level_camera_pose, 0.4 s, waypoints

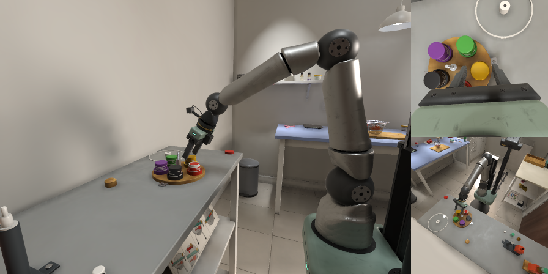R -60 225 748, -44 86 24, 47 0 88, 59. Base. Camera 288, 0 21 98, 100 1 0
R485556437456586524547500588059 B500500500

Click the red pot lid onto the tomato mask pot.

R511553467462587531564500577059
